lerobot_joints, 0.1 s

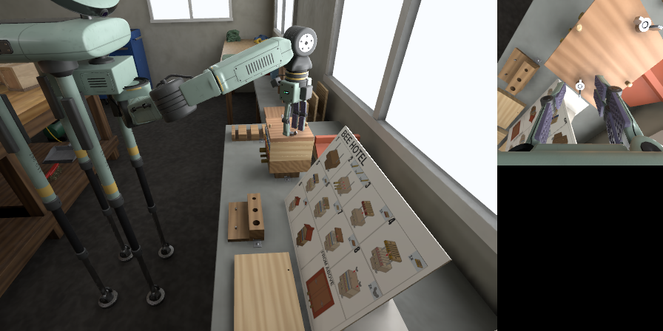R joints 58 109 -77 70 -75 108 -116, 769 -201 215, 0 0 -100, 73 68 0, 49. Torso joints 592. Base. Camera 598 -927 568, 3 83 -56, 100 -5 -2
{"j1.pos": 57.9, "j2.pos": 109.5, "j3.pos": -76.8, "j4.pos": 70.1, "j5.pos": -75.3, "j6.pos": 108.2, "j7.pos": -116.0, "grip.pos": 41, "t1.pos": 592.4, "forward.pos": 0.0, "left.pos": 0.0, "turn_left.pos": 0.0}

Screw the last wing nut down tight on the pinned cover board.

{"j1.pos": 58.0, "j2.pos": 109.1, "j3.pos": -77.0, "j4.pos": 70.5, "j5.pos": -75.5, "j6.pos": 107.8, "j7.pos": -115.8, "grip.pos": 25, "t1.pos": 592.4, "forward.pos": 0.1, "left.pos": 0.1, "turn_left.pos": 0.0}
